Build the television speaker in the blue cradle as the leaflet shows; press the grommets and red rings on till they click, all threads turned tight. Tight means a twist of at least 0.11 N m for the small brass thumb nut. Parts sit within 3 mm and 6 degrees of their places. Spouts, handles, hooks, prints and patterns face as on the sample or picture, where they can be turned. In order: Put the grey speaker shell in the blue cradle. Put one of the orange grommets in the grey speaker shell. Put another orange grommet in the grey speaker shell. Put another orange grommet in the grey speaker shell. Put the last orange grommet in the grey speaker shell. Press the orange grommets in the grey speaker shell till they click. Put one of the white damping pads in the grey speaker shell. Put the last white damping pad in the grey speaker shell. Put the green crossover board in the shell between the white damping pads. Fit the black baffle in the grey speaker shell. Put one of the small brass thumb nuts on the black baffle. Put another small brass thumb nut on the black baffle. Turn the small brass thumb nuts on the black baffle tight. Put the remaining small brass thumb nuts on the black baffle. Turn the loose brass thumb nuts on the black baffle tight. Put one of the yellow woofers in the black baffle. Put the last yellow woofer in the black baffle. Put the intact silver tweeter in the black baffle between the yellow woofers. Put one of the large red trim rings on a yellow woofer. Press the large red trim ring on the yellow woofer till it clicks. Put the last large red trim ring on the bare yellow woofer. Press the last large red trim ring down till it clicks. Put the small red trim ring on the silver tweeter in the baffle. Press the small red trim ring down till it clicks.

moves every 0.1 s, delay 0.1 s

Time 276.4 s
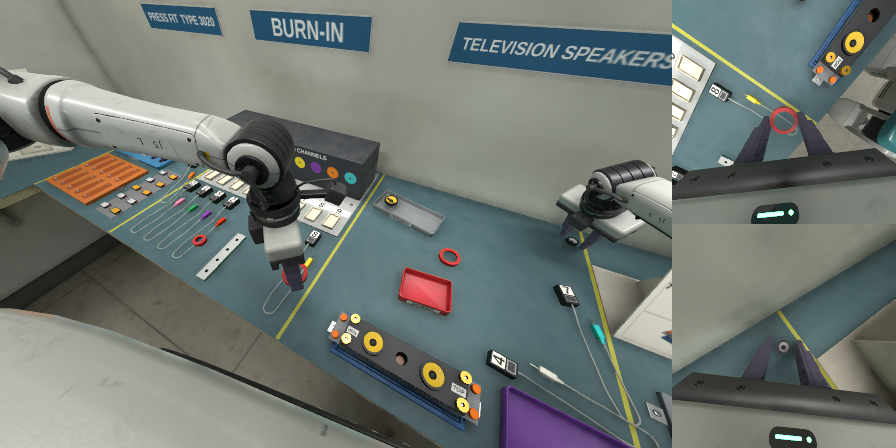C549 R662622346549585518534500406040e609549263 L479603307500600500527500404051e405523310

R500500500
R500500500500500500482
hold
hold
hold
hold
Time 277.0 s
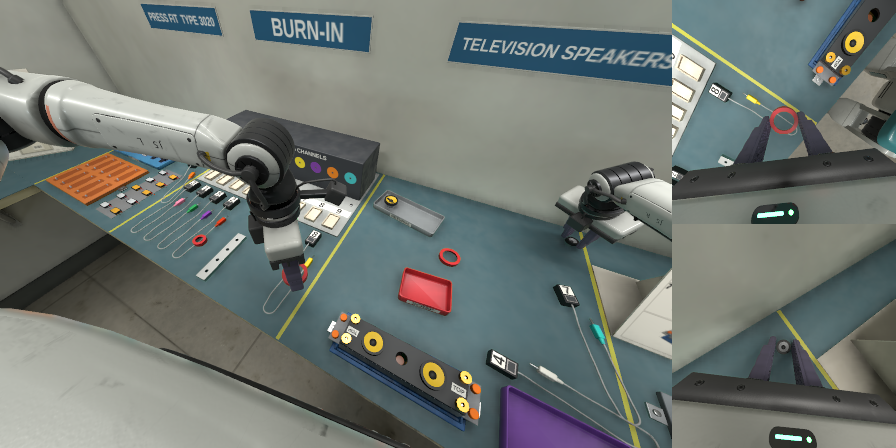C549 R662622346549585518534500406026e609550263 L479603307500600500527500404051e405523310

hold
R500497500500500500495
R500487500
R499474500500499500500
R495462497500497500500
R490458495500494500500
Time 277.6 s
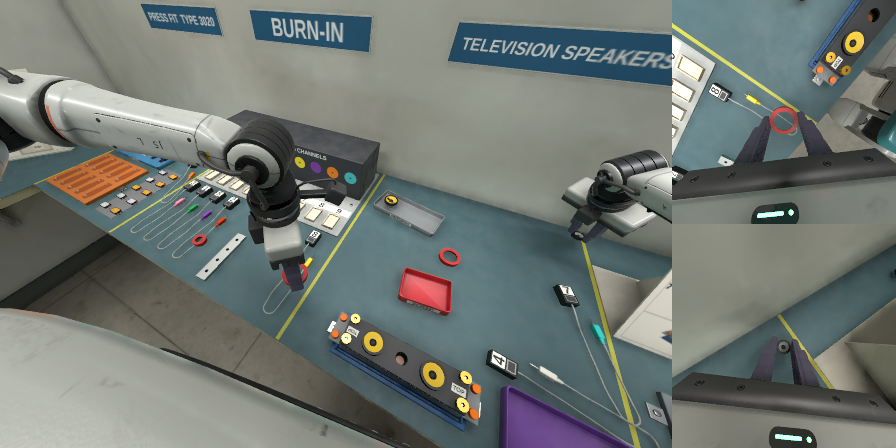C549 R662614346549585519536500407025e611547262 L479603307500600500527500404051e405523310

R481471491500489500500
R472489487500484501500
R469499485500481501500
R468500484499481501500
R467501485499481501500
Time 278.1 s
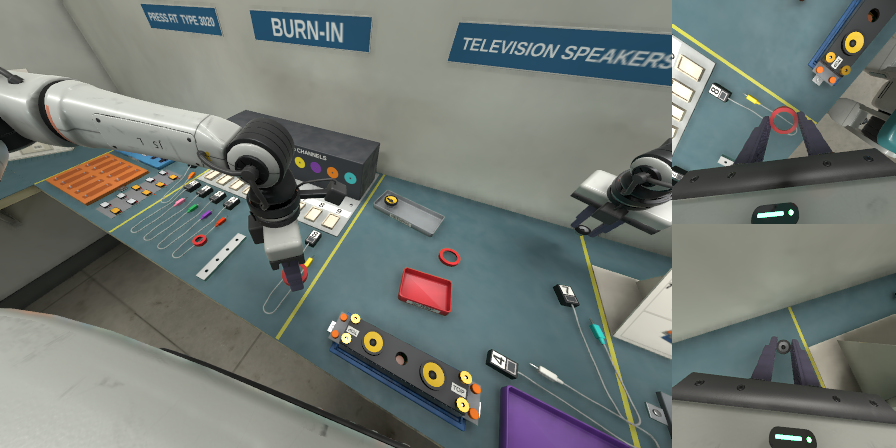C549 R649604340543585531559500419025e624540246 L479603307500600500527500404051e405523310

R466501486500481500500e512496474
R467501485500481500500
R467501484499481501500
R467501485499481501500
R467501485500481501500
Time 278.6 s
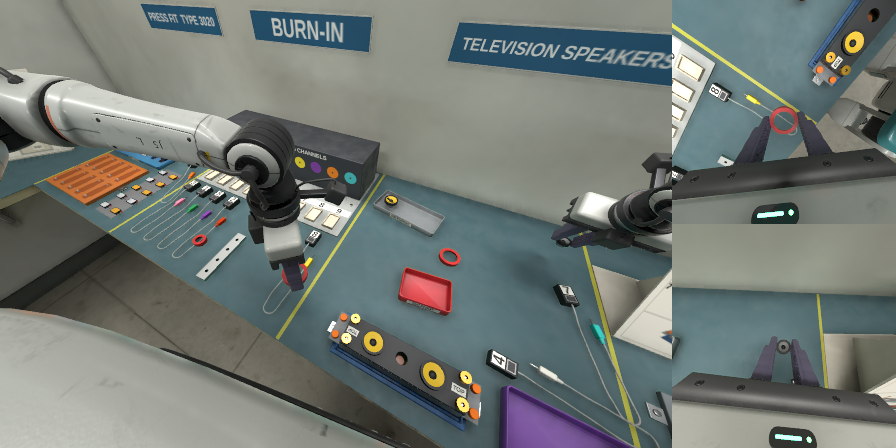C549 R631604331529585544584500445025e631539231 L479603307500600500527500404051e405523310

R467501485500482501500
R467501484499482500500
R467500484499481500500
R467500484500481501500
R467500484500481501500
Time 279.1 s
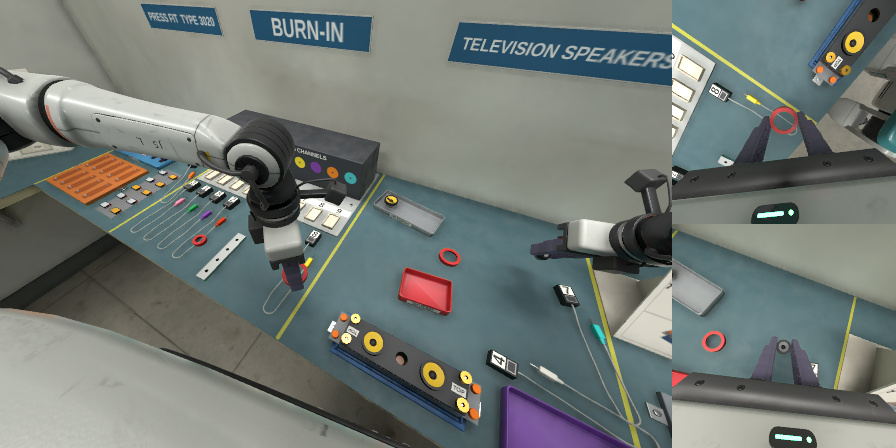C549 R613604323512585551598499478025e633539220 L479603307500600500527500404051e405523310

R467501483500481500500
R467501483500482500500
R467500483499482500500
R467500483499481500500
R467500483500481501500
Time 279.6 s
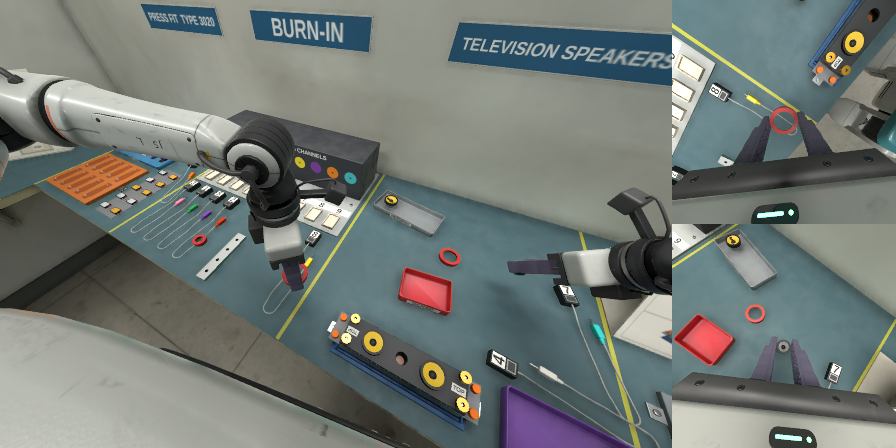C549 R595604313494585552599499513025e634540212 L479603307500600500527500404051e405523310

R467500482500481501500e501497493
R467500482500481500500e500496497
R467500483500482500500
R467501482499482500500
R467500481499481501500
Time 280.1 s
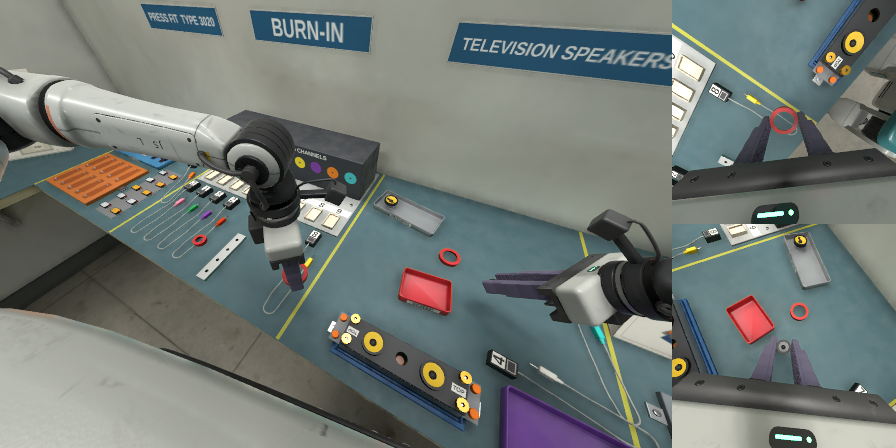C549 R576604303476585546588499547025e634539209 L479603307500600500527500404051e405523310

R467500481500481501500
R467500481500481500500
R467500481500481500500
R468500482500482500500
R468500481499482500500
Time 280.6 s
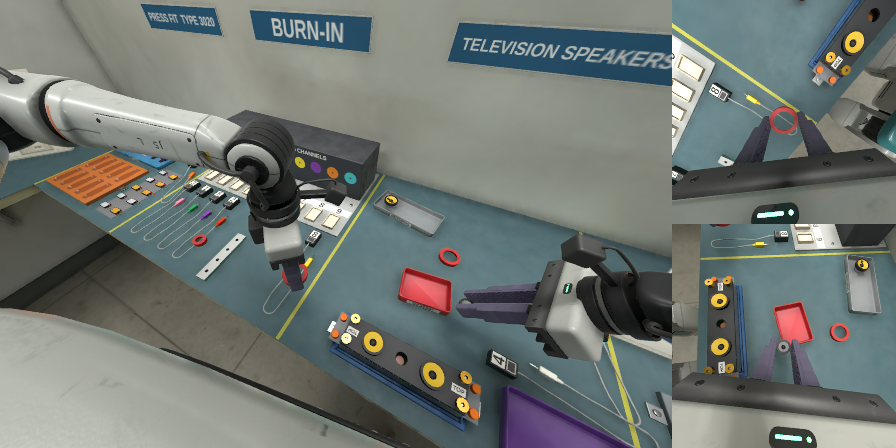C549 R558604292461585535566499575025e634539212 L479603307500600500527500404051e405523310

R468500480499481500500
R468500481500481501500
R469500481500482501500e497497520
R469500480500482500500e496497523
R469500481500481500500
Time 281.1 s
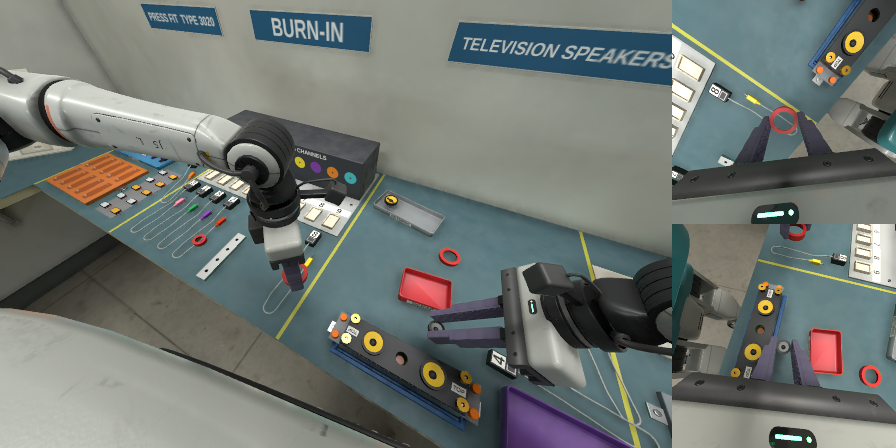C549 R541604282451585519536500593025e633539222 L479603307500600500527500404051e405523310

R471500482500482500500
R476500485500486501500
R483500489500490501500
R491500494500494500500
hold
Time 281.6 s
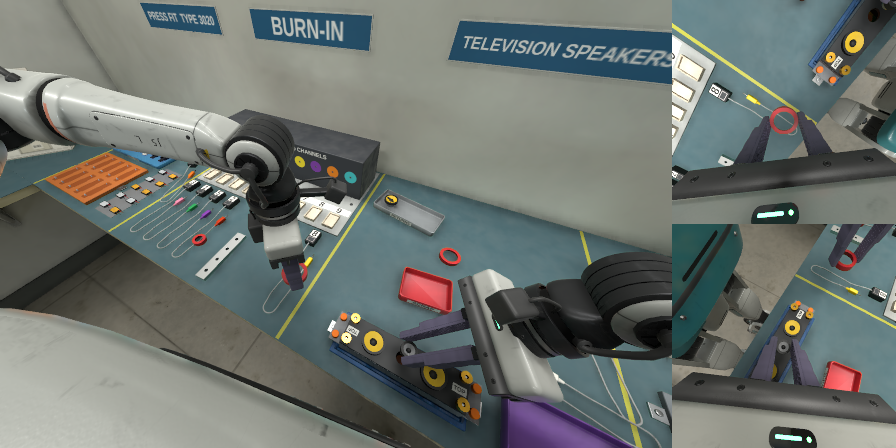C549 R528604273448585505509499600025e629540234 L479602307500600500527500404051e405523310

hold
hold
hold
R500509500
R500518500
R500519500
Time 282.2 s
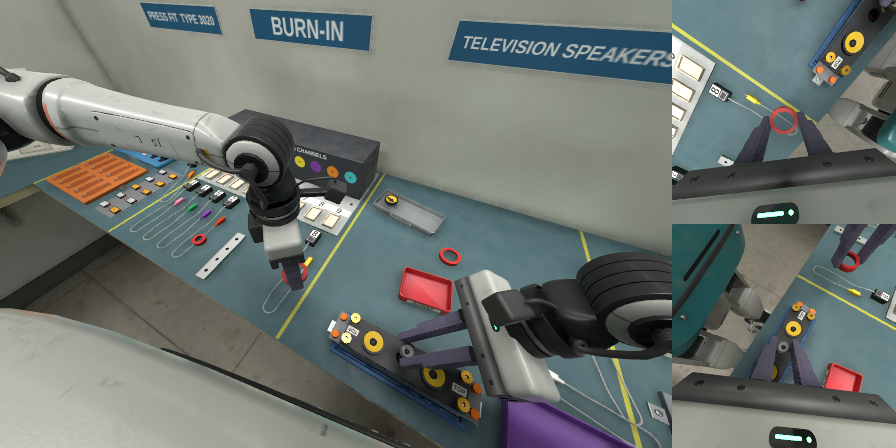C549 R528605273448585505509500600025e629540235 L479602307500600500527500404051e405523310

R500515500
R500511500
R500508500499500500510
R501504500500500500509
hold
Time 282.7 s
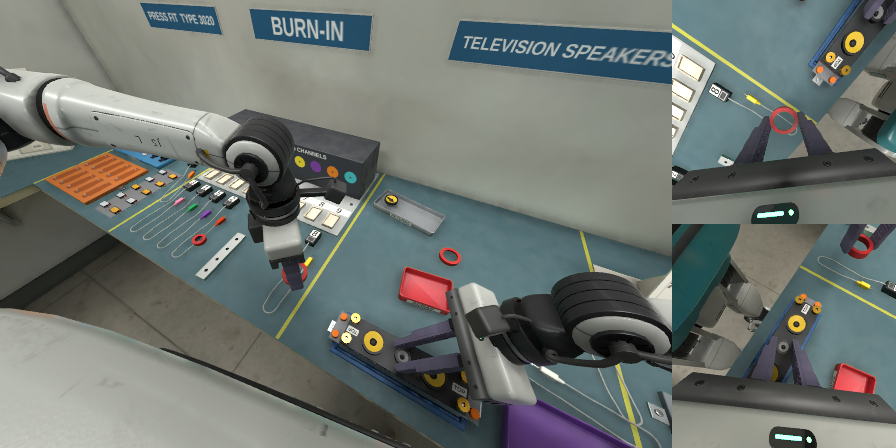C549 R528613273448585504509500600025e629544236 L479602307500600500527500404051e405523310

hold
hold
hold
R500499500 L501500499
R500496500 L508501494500502500500
R500490501500500500530 L517502487500505500500
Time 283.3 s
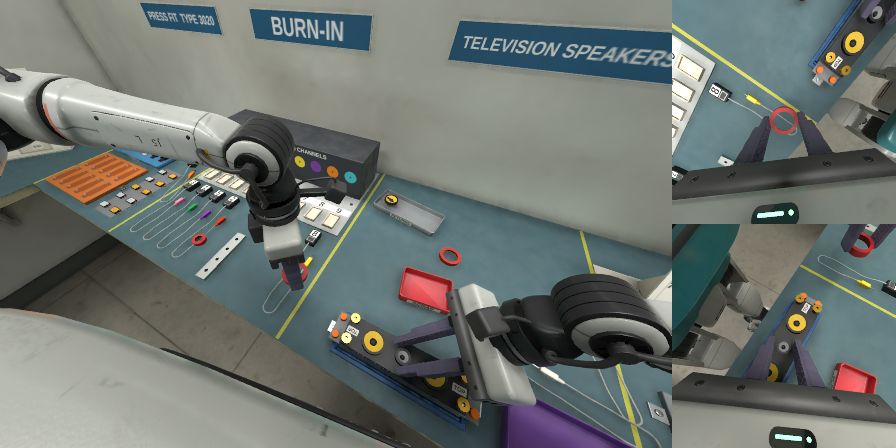C549 R528613273448585505509500600034e629544235 L479602307500600500527500404051e405523310

R504480505500500499500 L527503480500507500500
R509474511499500497500 L534504475500509500500
R518482523499500494500e496483510 L536505473500510500500
R526495535499500491500 L537505473499510499500
R530502540499500489500 L537504473499510499500
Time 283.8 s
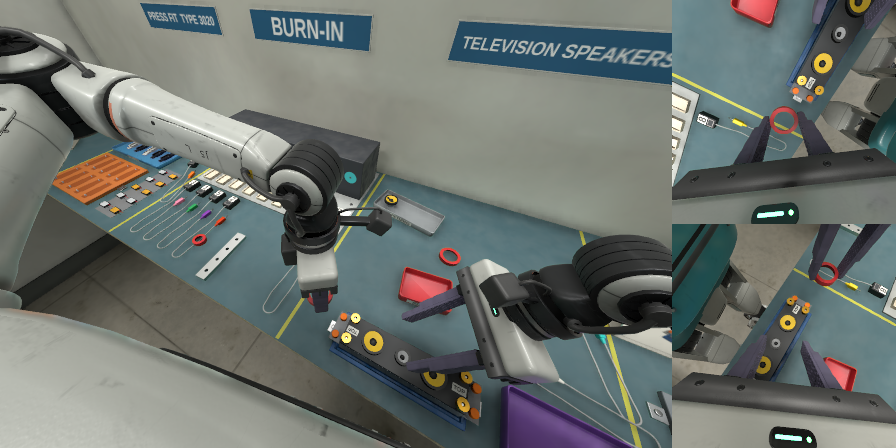C549 R532604279452588504509500600064e628539237 L494604296499600501513501401051e424522317

R531504540499500489500 L537504473499510499500
R532504540499500489500 L536505473500509499500e549500499
R532503540500500489500 L534506475500509499500
R532503540500500489500e486491522 L523510483500506499500
R532503540499501489500 L512513491499503499500
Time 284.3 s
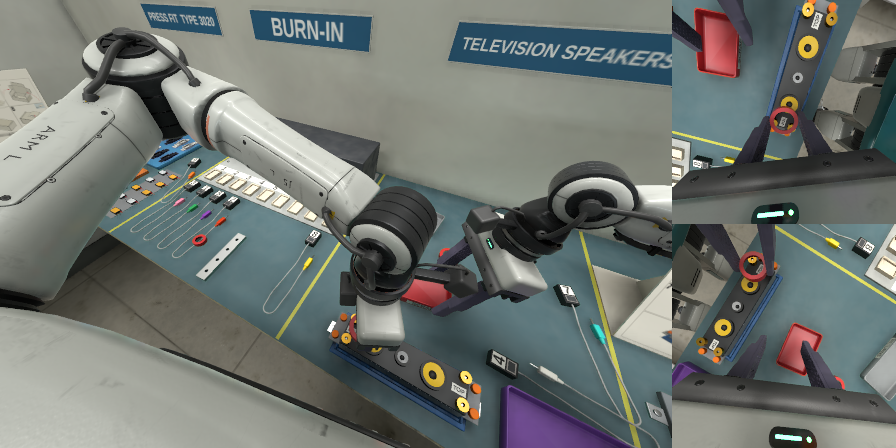C549 R549606301471596502508500600064e623536248 L514607282500600501495501400051e451523319

R531503541500501489500 L504509497
R531504540500500489500
R531503539500500489500
R530503538500500489500
R524502531500500491500
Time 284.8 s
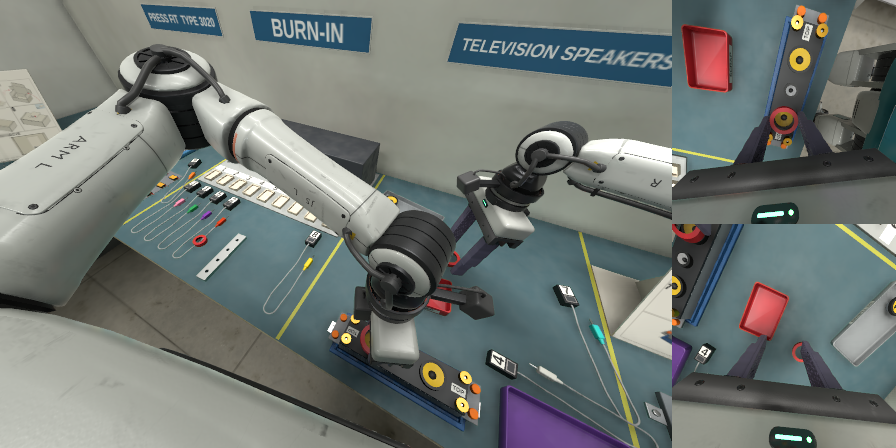C549 R566608323490600500509501600064e613533260 L517611279500600500492500400051e456525319

R517501522500500493500
R509501511
R503500504
hold
hold
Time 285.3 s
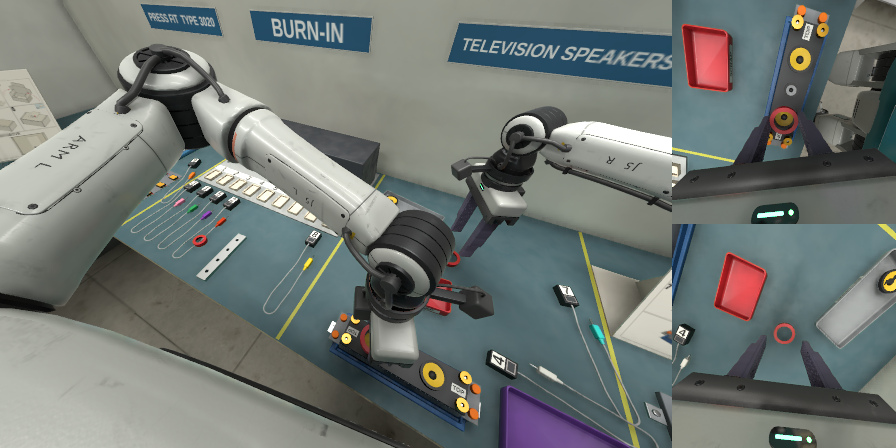C549 R574608333500600499509501600064e607533266 L517611279500600500492500400051e456525319

R500514500 L500504500
R499527500 L500507500
R499535500 L500506500
R500534501 L500504499
R500526500
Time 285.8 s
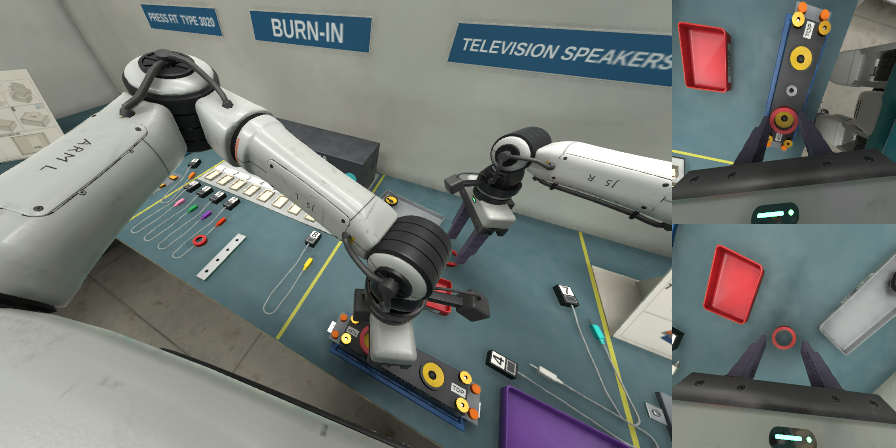C549 R574618333500600500509500600064e606538267 L517613279500600500492500400051e456527319

R500515500
R500506500
hold
hold
R499499500500500500482
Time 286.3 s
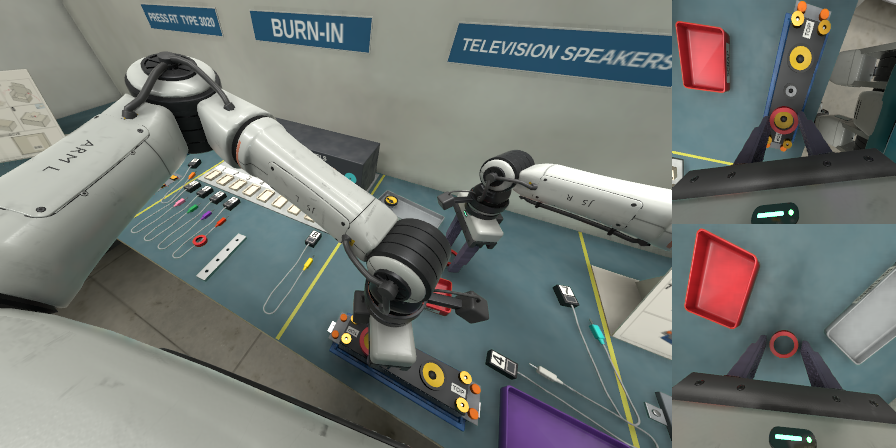C549 R574626333500600500509500600064e606542267 L517614279500600500492500400051e456527319

L500500501501500501500
R500500500
L500500500500500500500
hold
hold
R500499500500500500494
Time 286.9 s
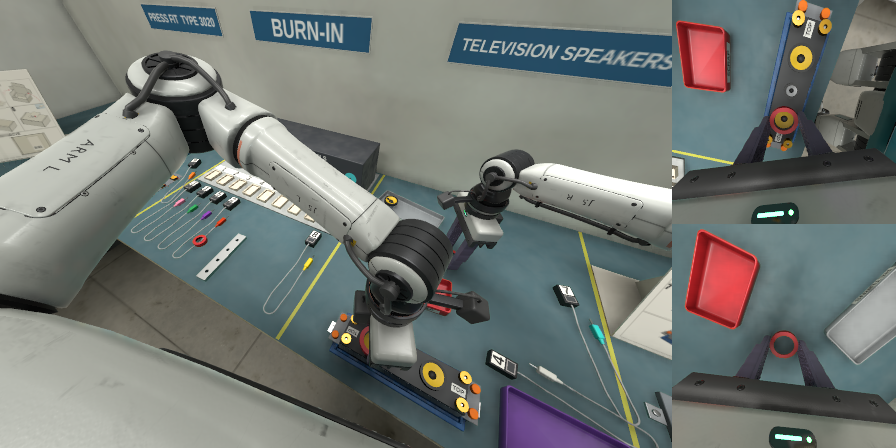C549 R574626333500600500509500600051e606542267 L517614279500600500492500400051e457527319

R500491500e501492499 Le500501500
R500481500
R500470500
R500464500
R500468500
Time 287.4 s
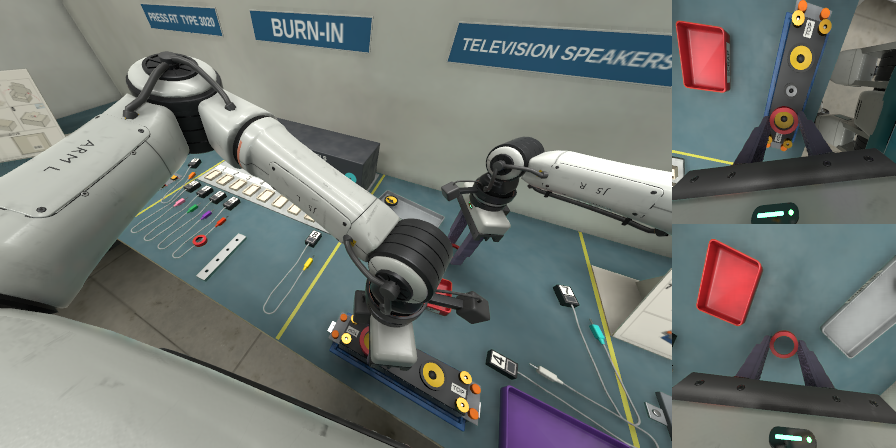C549 R574618333500600500509500600050e606537267 L517614279500600500492500400051e456527319

R500478500
R500490500
R500497500
hold
hold
L500500500500500500510
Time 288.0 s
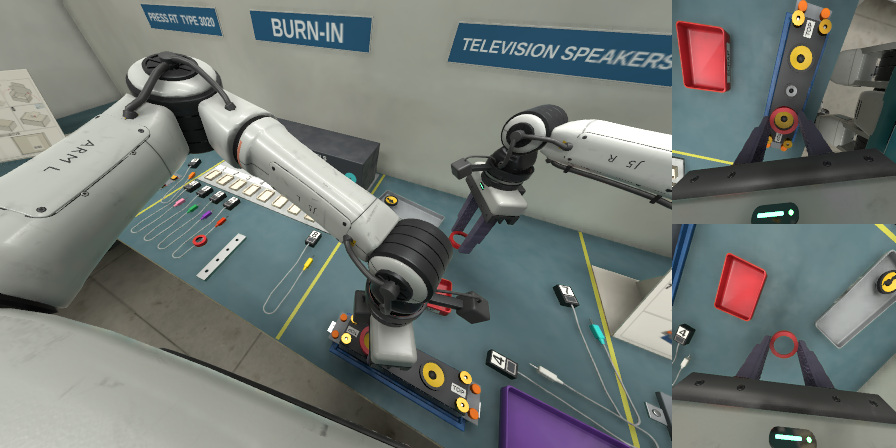C549 R574608333500600500509500600050e607532266 L517614279500600500492500400051e456527319

L500500500500500500506
hold
hold
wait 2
L500498500
L500495500
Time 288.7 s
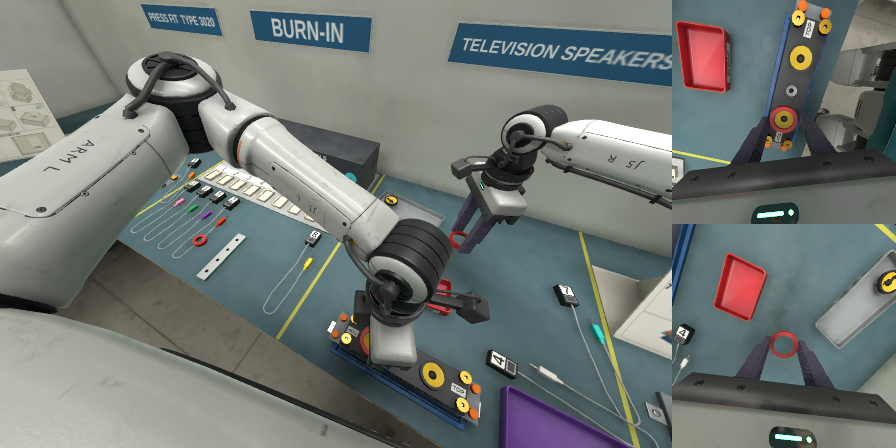C549 R574608333500600500509500600050e607532266 L517614279500600500492500400057e456527319

L500494500
hold
hold
L500500500500500500480
hold
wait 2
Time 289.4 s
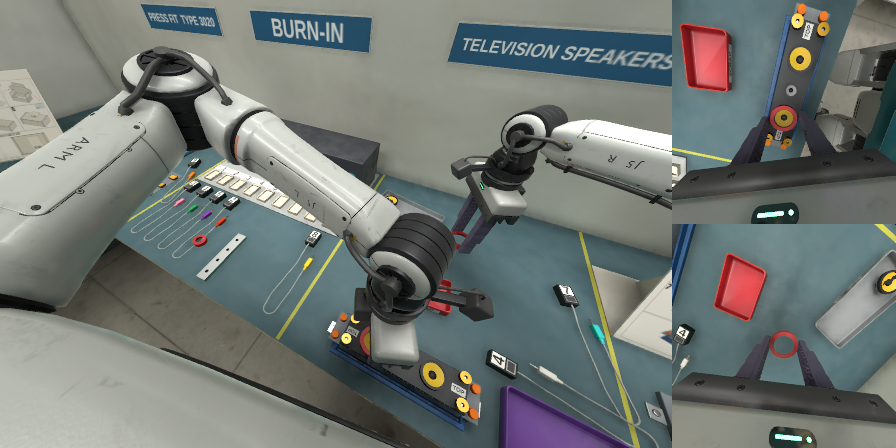C549 R574608333500600500509500600050e607532266 L517612279500600500492500400057e456526319

hold
hold
L500501500
L500504500
L500507500
L500508500
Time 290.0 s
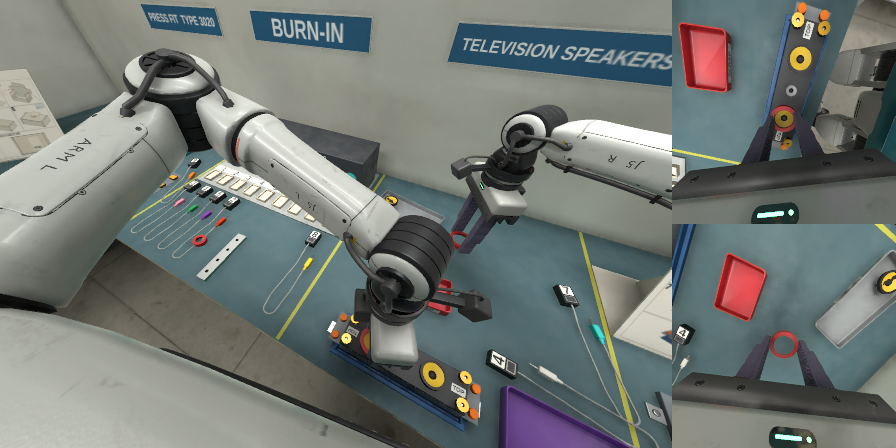C549 R574608333500600500509500600050e607532266 L517613279500600500492500400037e456526319

L500511500
L500514500
L500516500
L500517500
hold
hold
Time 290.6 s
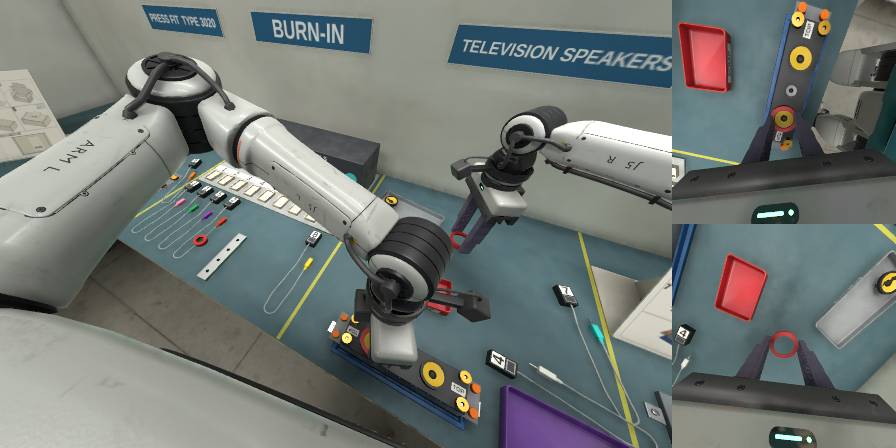C549 R574608333500600500509500600050e607533267 L518613280500600500492500400037e457527319

R496500491 L500504500
R490500479 L498492501500500500511
R484499468 L486480508
R479499459 L472475516
R477500456e513492485 L462485523
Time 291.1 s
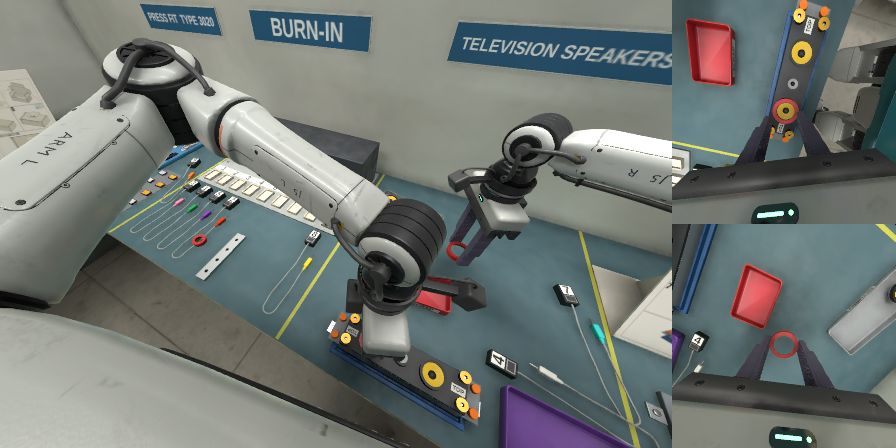C549 R568608322500600501509499600050e611531262 L513607282500600500492500400048e452524319

R478500455e511493487 L457496527e445497498
R478500455 L455501527e443499494
R478500455 L455502527
R477501455 L454502527
R477501455 L455501528
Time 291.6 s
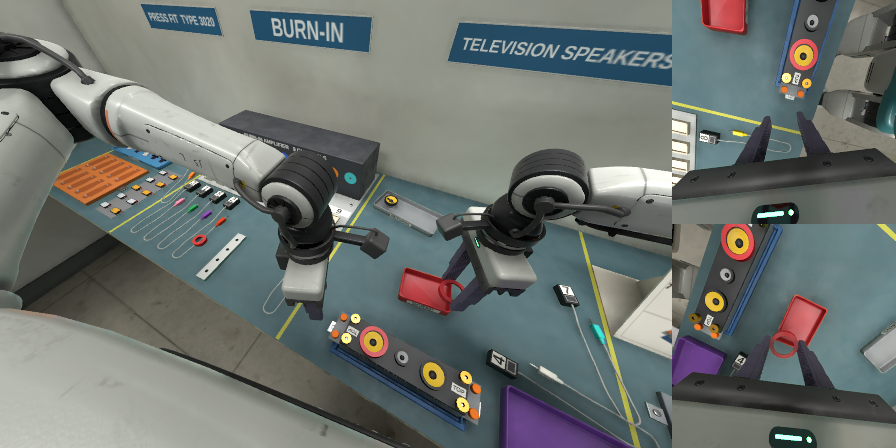C549 R556607298500600501509499600050e617529255 L489606296501600500492500400048e421523317

R478500455 L455501528
R478500456e498496502 L454501527
R478501456e494494506 L454502527
R479502458e493498509 L455502528
R485507470 L455501528
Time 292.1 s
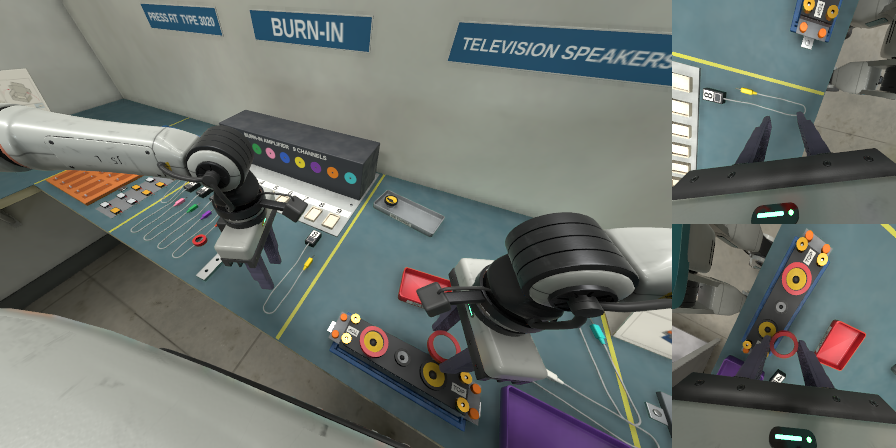C549 R544608273501600501509499600050e617527255 L464606311501600500492500400048e392528302

R492513484 L455501527
R496510493 L455502527
L455502527
L455501527
L455501528
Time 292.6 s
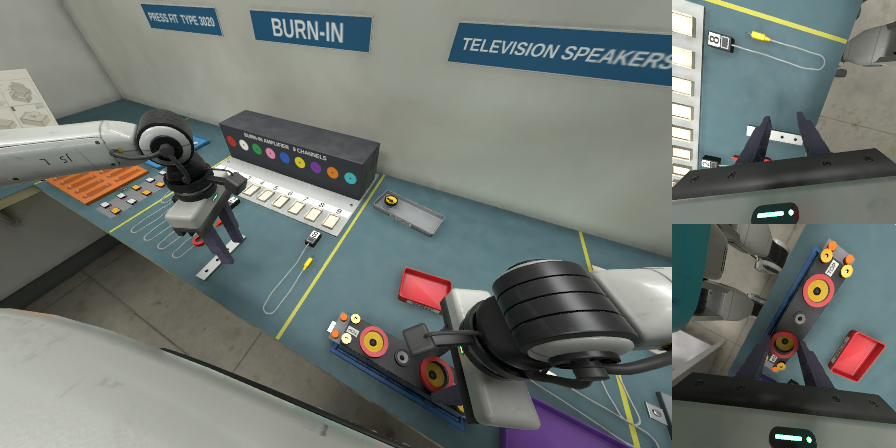C549 R541611266500600500509500600050e614530258 L439607326501600500492500400048e377534286

L455501528
L455501527
L455502527
L457502526
L465501521
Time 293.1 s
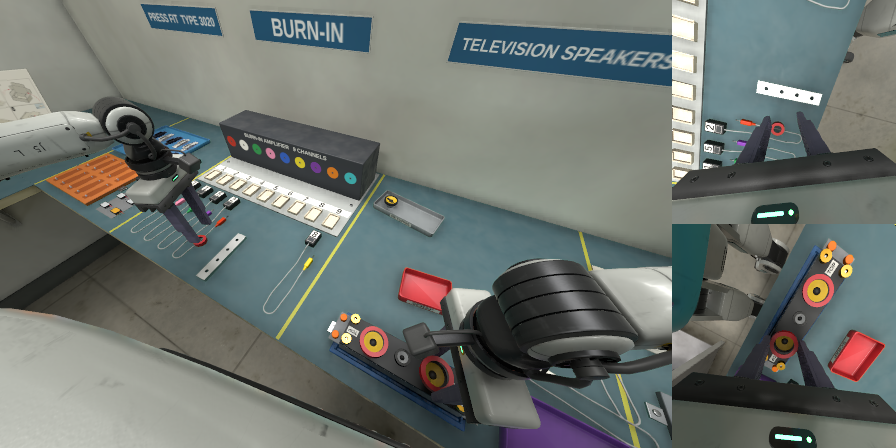C549 R541611267500600500509500600050e614530258 L414608340501600499492500400048e372536278

L475500516
L487500509
hold
hold
hold
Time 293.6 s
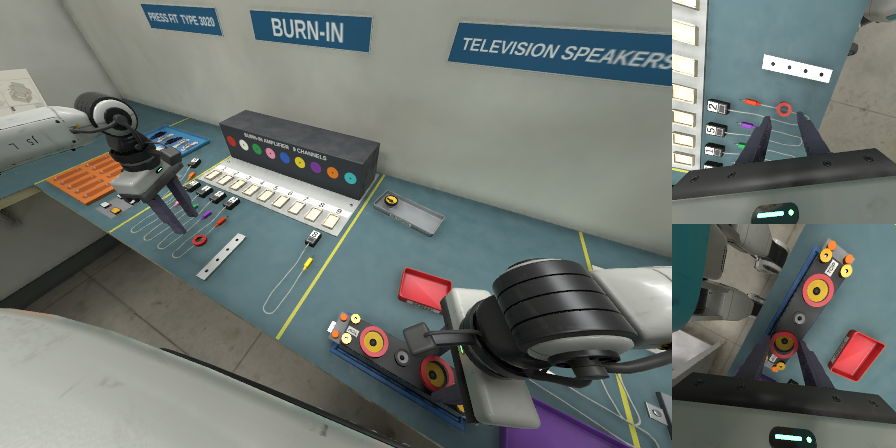C549 R541611267500600500509500600050e614529258 L405608346501600500492500400048e372537278

hold
hold
hold
L501500501
hold
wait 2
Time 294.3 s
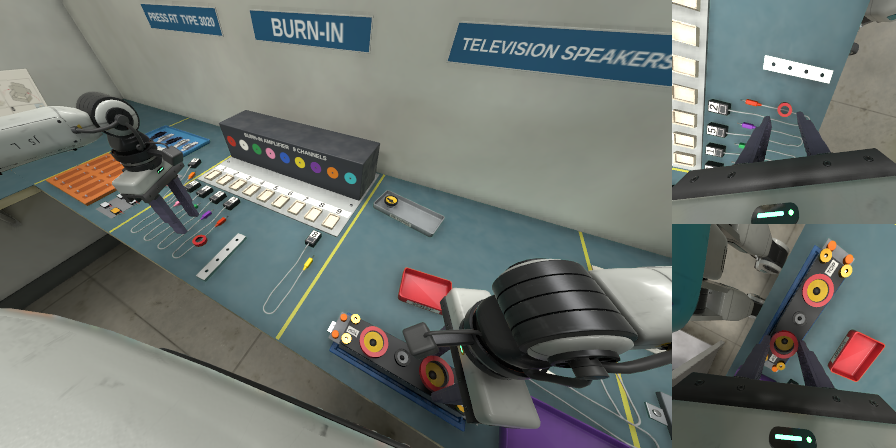C549 R541611267500600500509500600050e614529258 L405608346500600500492500400048e372536278

R500503501 L500514499
R500506501 L500527499
R499506501 L499534499
R499504500 L500534499
R500502500 L500526499
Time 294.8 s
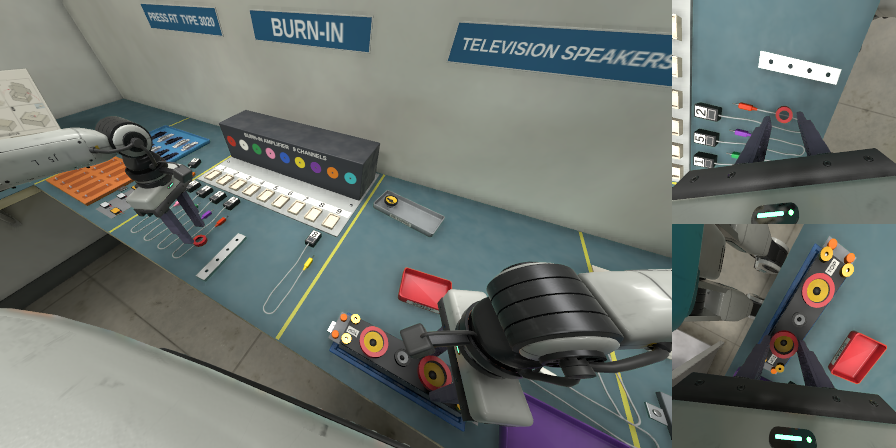C549 R541613267500600500509500600050e614531259 L405620346500600500492500400048e373538279

L500515500
L500507500
L500502500
hold
L500499500500500500481
hold
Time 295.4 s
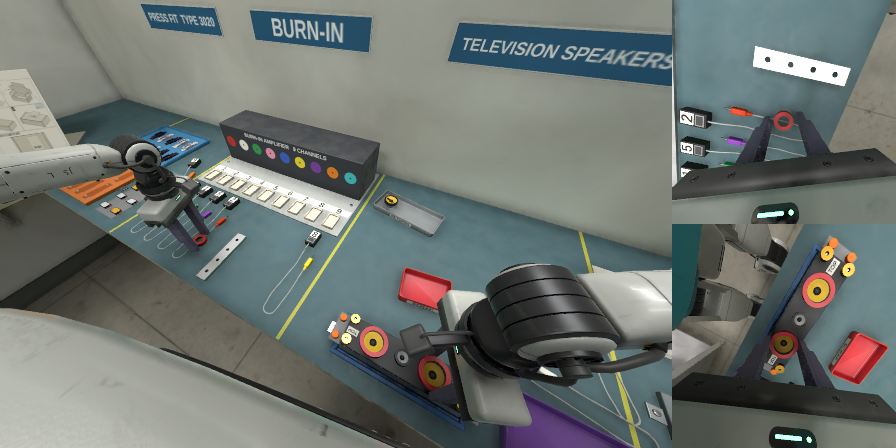C549 R541614267500600500509500600050e614531259 L405626345500600500492500400048e373539280

hold
hold
L500499500
L500491501
L500481501500500500492
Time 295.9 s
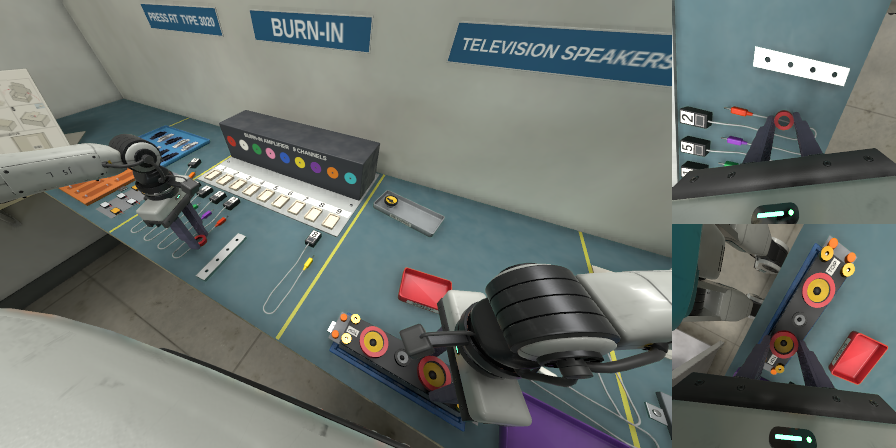C549 R541614267500600500509500600050e614531259 L405625345500600500492500400035e373539280

L500470500
L500465499
L500469500
L500478500
L500489500
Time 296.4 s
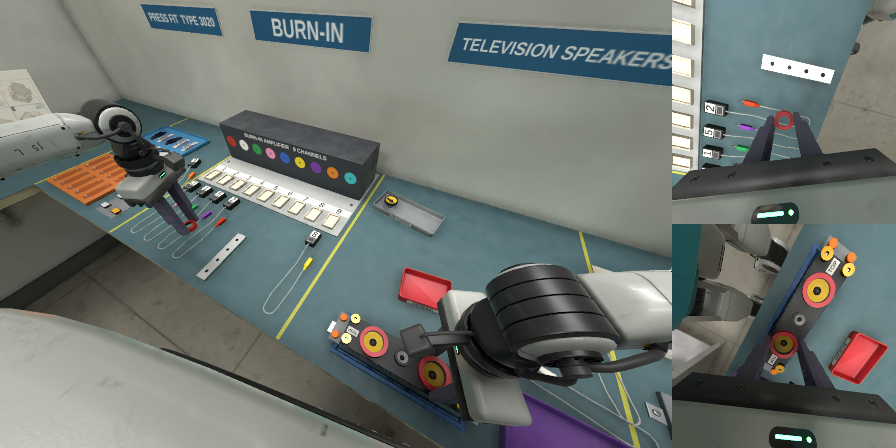C549 R541614267500600500509500600050e614531259 L405609346500600500492500400035e372537278

hold
hold
R500500500500500500510
R500500500500500500507
hold
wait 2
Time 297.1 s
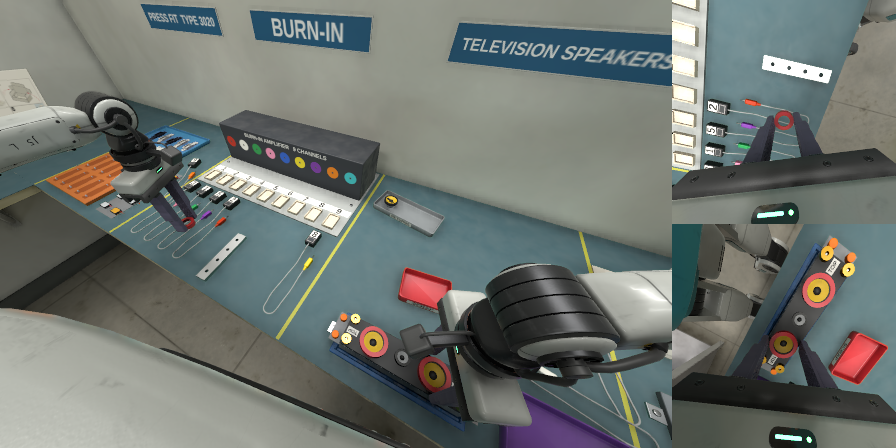C549 R541614267500600500509500600060e614531259 L405608346500600500492500400035e372537278

hold
hold
R500496500
R500493500
hold
hold
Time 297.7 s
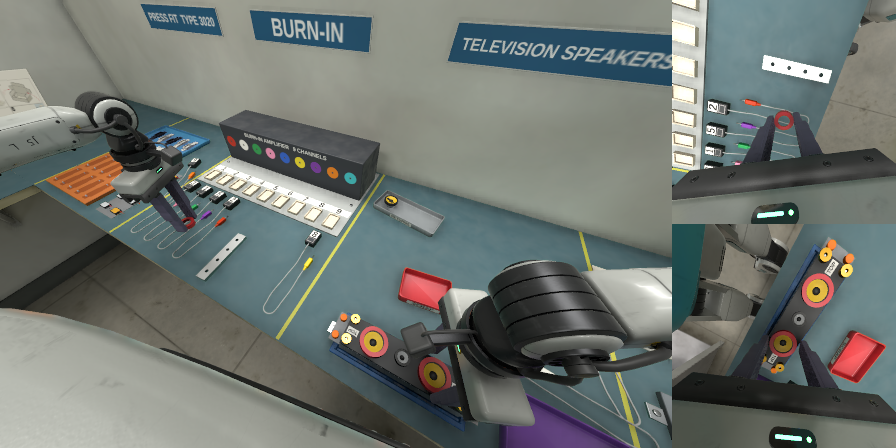C549 R541612267500600500509500600057e614530259 L405608346500600500492500400035e372537278

R500500500500500500480
hold
hold
hold
hold
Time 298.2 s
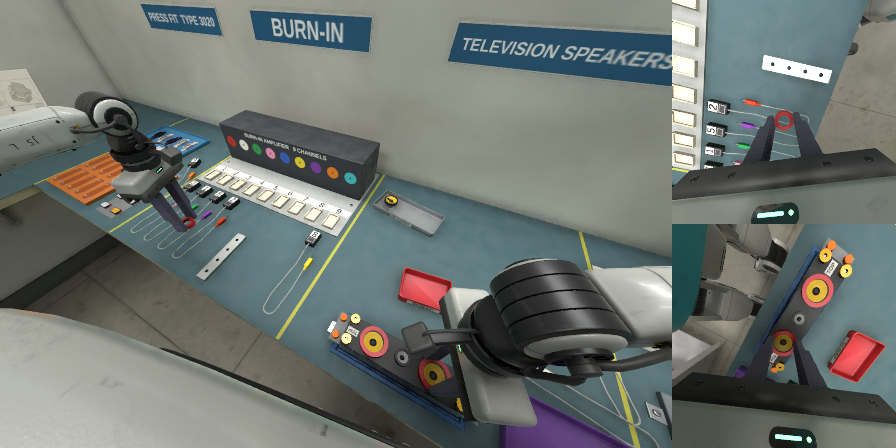C549 R541612267500600500509500600037e614530259 L405608346500600500492500400035e372537278

R500503500
R500507500
R500509500
R500511500
R500514500
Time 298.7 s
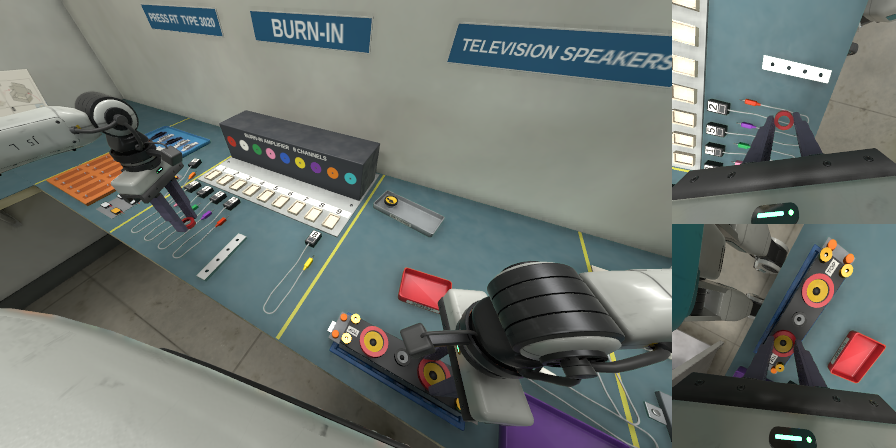C549 R541613267500600500509500600037e614531259 L405608346500600500492500400035e372537278

R500516500
R500517500
hold
L501500501
hold
R500515500 L503500500
R500505500 L512500494
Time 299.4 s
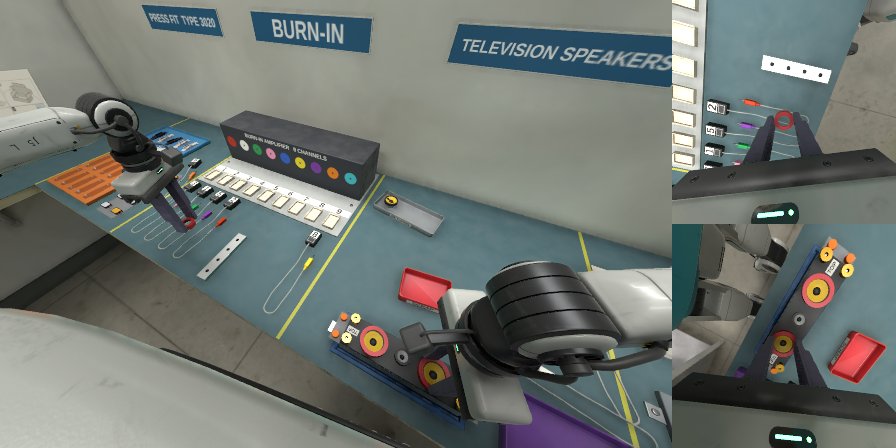C549 R541613268500600500509500600037e614531260 L405608346500600500492500400035e372537279

R502493500500501501540 L524500487500501501500
R511476502500501500540 L536499480
R521463504501500500540 L544499474500502500500
R532467506500500500540 L547500471499502499500
R541475508500500500540e525490455 L547500471e508494511
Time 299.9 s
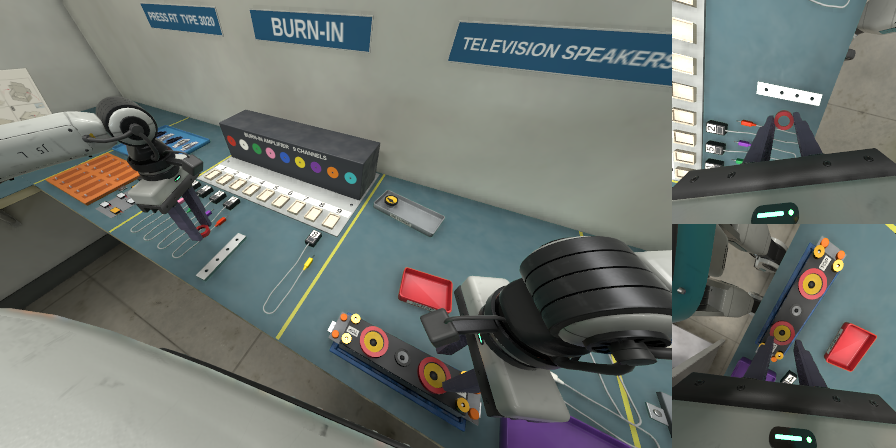C549 R546604268500600500509500600037e619526253 L420607337499600501490501400035e373537279

R544477510500500500521 L547500472499501499500
R545478509 L547500472500502499500
R544479509 L547501471
R542479509 L548500472499502500500
R534483507 L548501472499502500500e527492532
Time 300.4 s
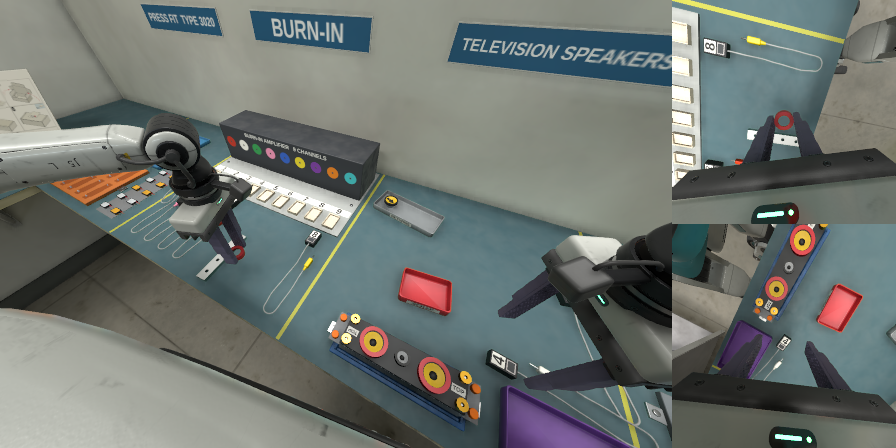C549 R569591273499600500509500600080e630525228 L446608322500600501488501401035e378535289

R525489505 L547501472
R513494503 L547500472500501499500
L547500472500502499500
L547500473
L548501472499501499500e551496528
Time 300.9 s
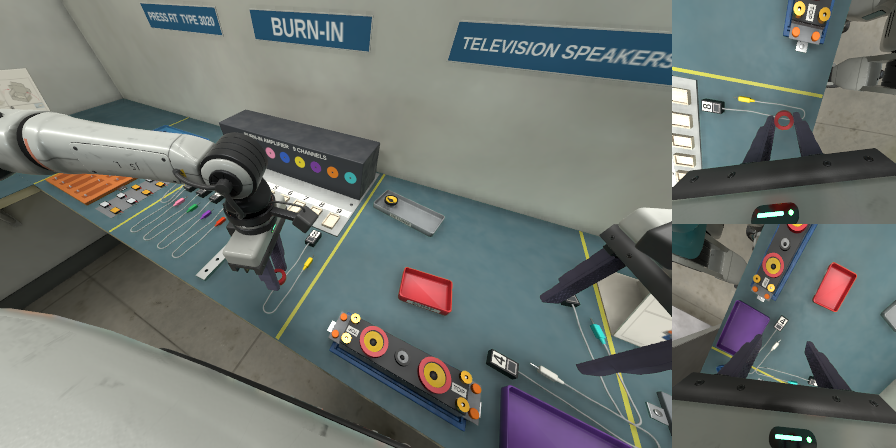C549 R580585275500600500509500600080e632525221 L472607306499600501484500401035e398531307

L548501472499502499500e555496524
L547500472e560496518
L547500472500502499500e560498513
L548500472e560499508
L548500472500502499500
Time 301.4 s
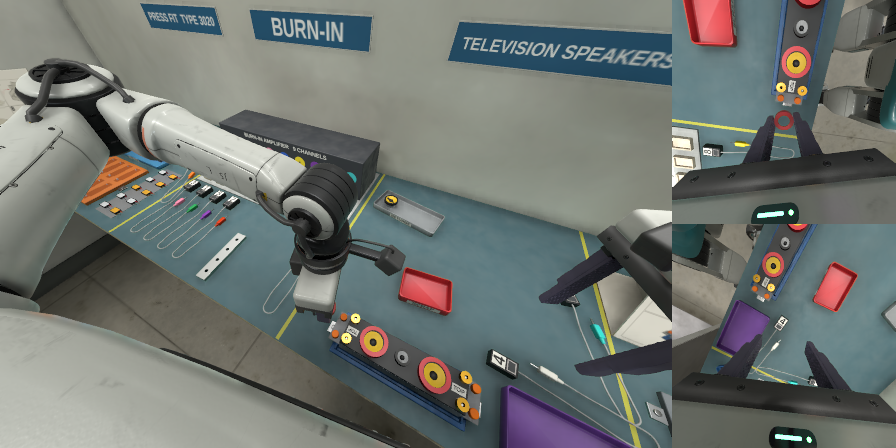C549 R580585275500600500509500600080e632525221 L498608291499600500481500402035e430529320

L547500472
L547500472499501499500
L544501473499502499500
L532507481
L519513489
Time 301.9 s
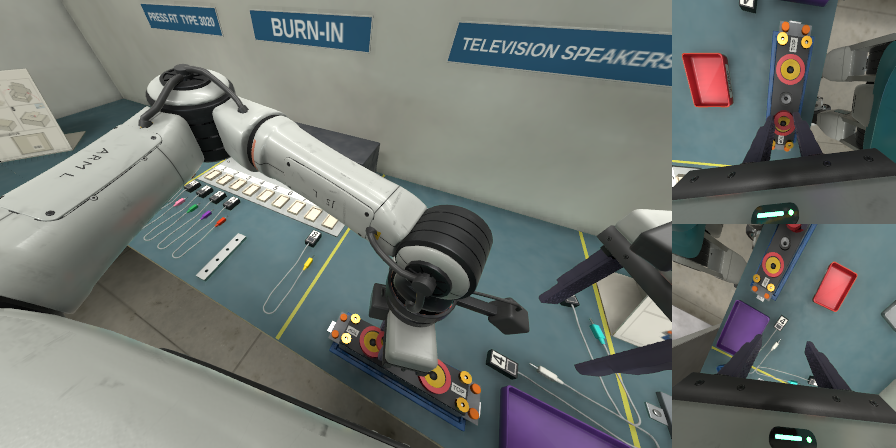C549 R580585275500600500509500600080e632525221 L524608276499600500478499402035e463530317

L509510496
hold
L500500500
hold
hold
hold
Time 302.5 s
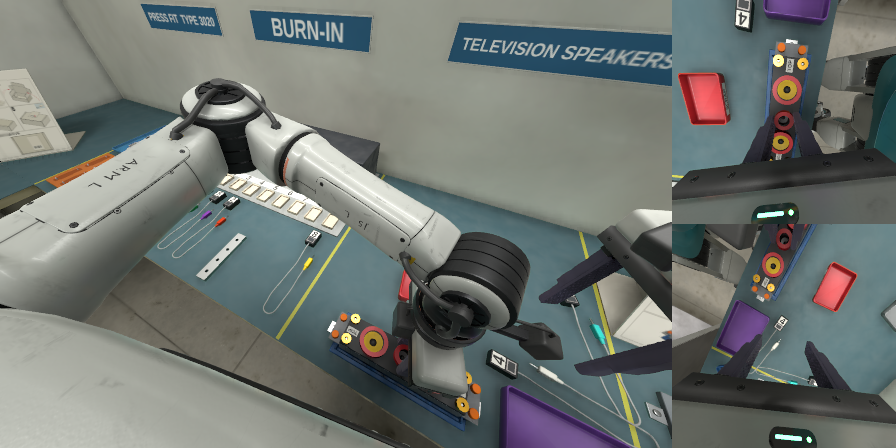C549 R580585275500600500509500600080e632525221 L529611273500600500478500402035e469532316

L500503501
L500505502
L500505501
L500504500
hold
hold
